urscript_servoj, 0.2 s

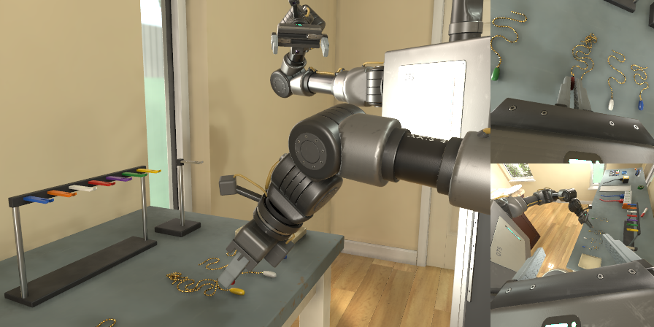R joints 89 67 -22 140 -61 36 -57, 342 -202 423, 26 85 -45, 96 -27 6, 110. L joints 69 43 -70 105 -61 -20 -80, 602 182 44, 43 -42 -80, -64 -77 6, 8. Torso joints 698. Camera 723 793 333, -23 -96 -18, -97 24 -1
servoj([1.5489, 1.1739, -0.3878, 2.4360, -1.0589, 0.6258, -1.0024]) # right
rq_move(0) # right
servoj([1.2113, 0.7490, -1.2183, 1.8249, -1.0693, -0.3464, -1.3887]) # left
rq_move(236) # left
set_torso([0.698])

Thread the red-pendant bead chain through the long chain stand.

servoj([1.5496, 1.1729, -0.3883, 2.4361, -1.0596, 0.6253, -1.0021]) # right
servoj([1.2742, 0.7164, -1.1851, 1.8213, -1.1554, -0.3188, -1.1730]) # left
rq_move(254) # left
